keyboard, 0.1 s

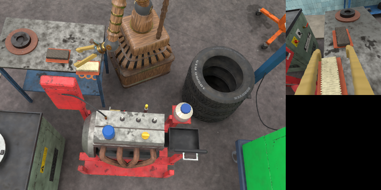R -347 1579 932, -78 63 2, 2 -1 100, 100. Camera 1678, 7 92 38, 100 -8 0

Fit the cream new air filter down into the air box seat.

> d19 r1 s6
